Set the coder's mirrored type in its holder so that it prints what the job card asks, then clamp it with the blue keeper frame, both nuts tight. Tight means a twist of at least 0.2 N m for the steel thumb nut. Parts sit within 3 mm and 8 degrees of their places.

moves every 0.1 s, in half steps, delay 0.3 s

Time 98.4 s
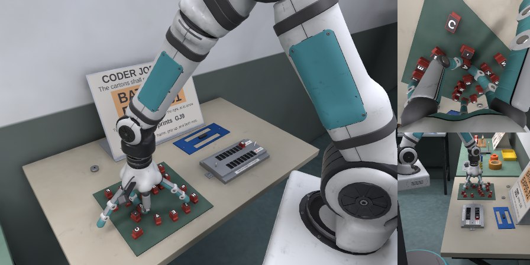C533 R470642381500600500460500592085t500483647i612464629m510514648r431595629l388464629e525497356

R540450537501500498500
R562468560504500497500
R579486575505500498500
R588496584505500498500
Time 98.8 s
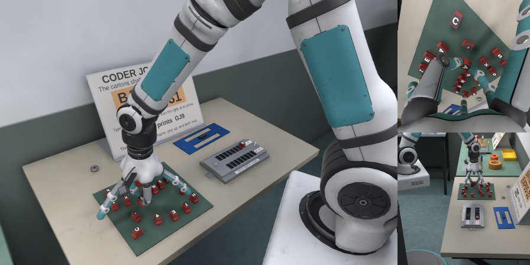C533 R473633384500600500460499592085t500484647i612464629m511514648r431595629l388464629e534491355

R591498587505502498500
R595500587506502496500
R595500587508500497500
R593500586508500497500
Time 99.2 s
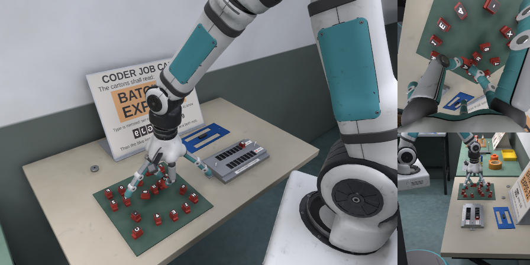C533 R490630400501600503460497592085t500484647i612464629m511514648r431595629l388464629e542489359

R593500588508500497500
R593500588508500497500
R593500588508500497500
R593500588506500496500
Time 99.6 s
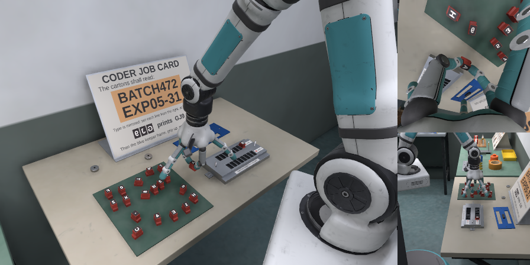C533 R510630419502600508461494592085t500484647i612464629m511514648r431595629l388464629e549489364

R593500588506500496500
R588502584508500497500
R579504575508500497500
R560512554506500496500
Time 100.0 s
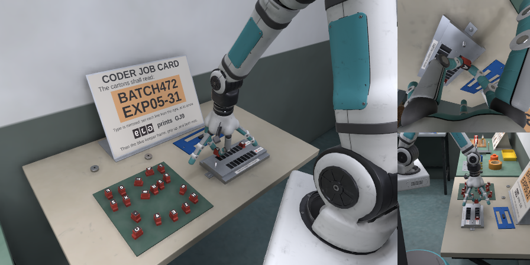C533 R530630438503599512461491591085t500484647i612464629m511514648r431595629l388464629e556490372

R539516535
R518512518
hold
hold
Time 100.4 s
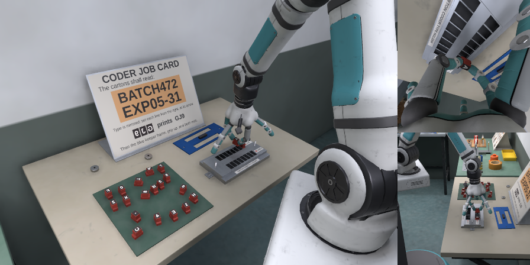C533 R545632452504599515460488591085t500484647i612464629m511514648r431595629l388464629e559493379

hold
hold
hold
R499498497
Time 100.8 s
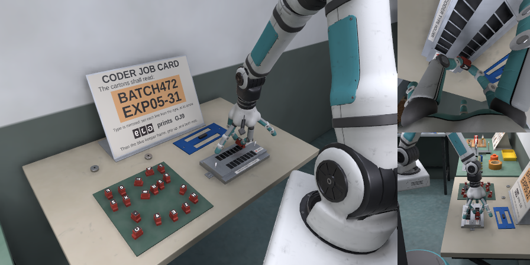C533 R546633453505599516460487591085t500484647i612464629m511514648r431595629l388464629e559494380

hold
hold
R501500498
hold
hold
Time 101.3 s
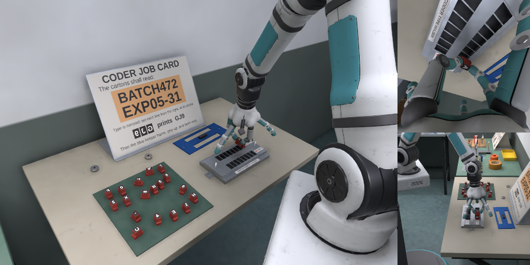C533 R546633453505599516460487591085t500484647i612464629m511514648r431595629l388464629e559494379

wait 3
R504502496506508505500
R505504494513512511500
R504508496510508507500
R504510497
R500510500
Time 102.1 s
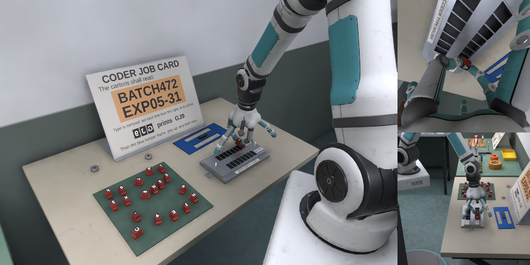C533 R546634453502598520465482592085t500484647i612464629m511514648r431595629l388464629e560493379

R500506500
R499502497
R500500496
R501500494499500502500
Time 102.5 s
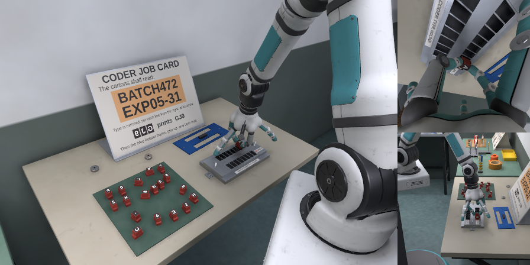C533 R546636453502598522466480592085t500484647i612464629m511514648r431595629l388464629e560494380

R502500496496500503500
R503502499489500504500
R503504504487500505500
R504504506484500505500
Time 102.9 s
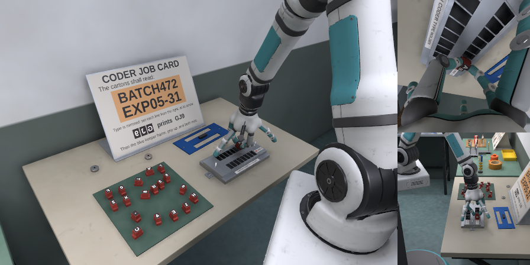C533 R546637452501598520467481592085t500484647i612464629m511514648r431595629l388464629e560494380

R504504506484500505500
R503506504487500505500
R502508501492500503500
R500506500
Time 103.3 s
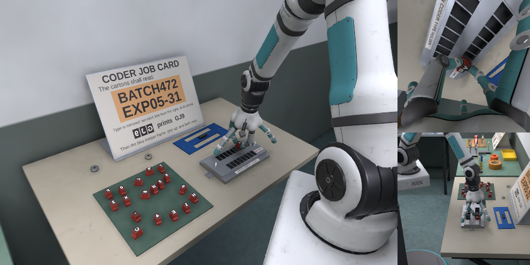C533 R547638453497600509467490594084t500484646i612464629m510514648r431595629l388464629e561496384

hold
R501500498
hold
hold
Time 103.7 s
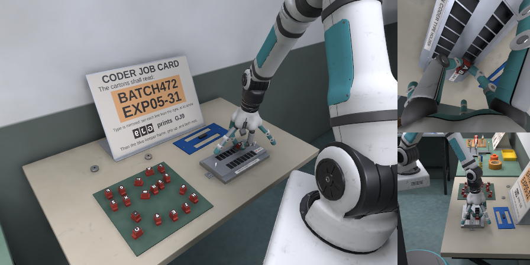C533 R546639453496600506467493594085t500484647i612464629m511514648r431595629l388464629e561498386

hold
Rt500498500m500502500
hold
Rt500498500m500502500
Rt500498500m501502500
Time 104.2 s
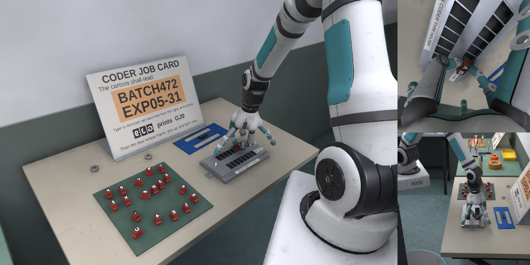C533 R547639453496600506467493594085t500484647i612464629m511514648r431595629l388464629e561498386

Rt500498500
Rt500498500m502501500
Rt500498500
Rt500497500m501501500
Rt500498500m501501500
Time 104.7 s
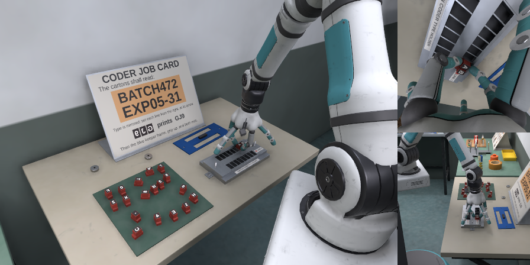C533 R547639453496600506467493594090t500479646i612464629m512517648r431595629l388464629e561498386

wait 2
R496474496499504502500
R485454490499512502500
R454460471497534501500m500500499
R423482453496558500500
R407496445495568502500
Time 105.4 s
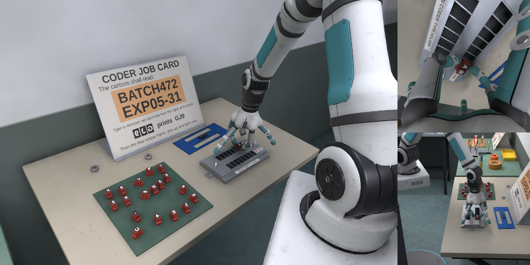C533 R545634453495600506471493596091t500478646i612464629m513518648r431595629l388464629e561495383

R405498444496570503500m499499499
R407500445496572503500
R407500445496572503500
R406500442496572503500
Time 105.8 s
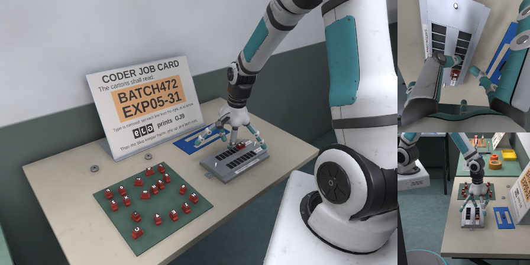C533 R527632442497600504518496598091t500478646i612464629m513517647r431595629l388464629e554493377

R404500441496574503500
R403500443496574503500
R403500443496574503500
R404500441496574503500
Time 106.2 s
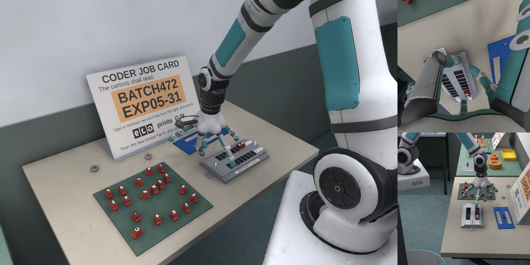C533 R509633431499600504561498579090t500478646i612464629m512517647r431595629l388464629e545493373

R403500443496576503500
R403500443497576501500
R405500444497574501500
R409504444497570501500
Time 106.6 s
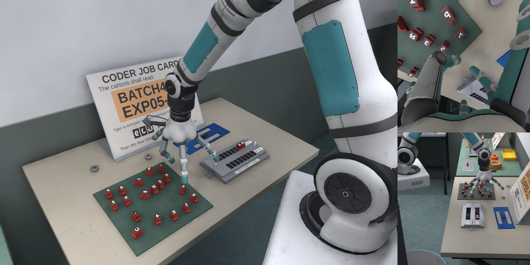C533 R487633419499600502594500535090t500478646i612464629m512517647r431595629l388464629e535496369

R430512457497554501500
R455522473497536501500
R480518490499518502500
hold
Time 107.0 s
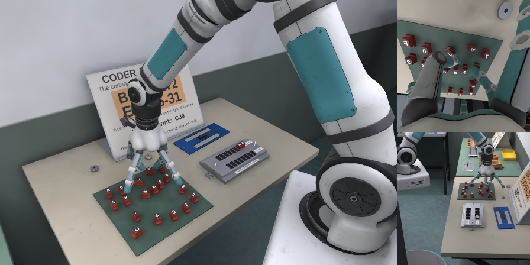C533 R467634407501600501599500483090t500478646i612464629m512517647r431595629l388464629e525500366

R503498499
hold
hold
hold
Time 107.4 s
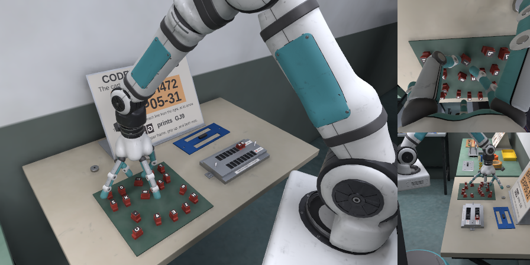C533 R463637405500600500596500472090t500478646i612464629m512517647r431595629l388464629e523502366

hold
hold
R504498502
hold
R504498502
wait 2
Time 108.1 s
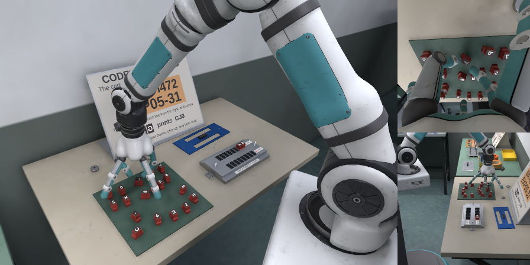C533 R463637405500600500596500472090t500478646i612464629m512517647r431595629l388464629e523502366

R502498501
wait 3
R503506499500504500500
R504514497500508500500
R503520499
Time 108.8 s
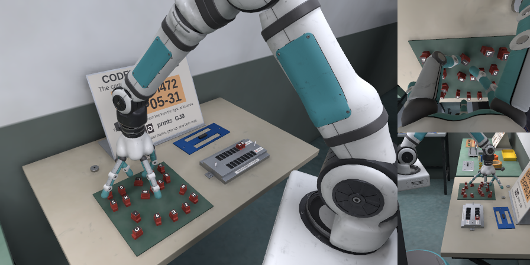C533 R463637405500600500596500472090t500478646i612464629m512517647r431595629l388464629e523502366

R502518501
R502512501
R503506499
R503502499
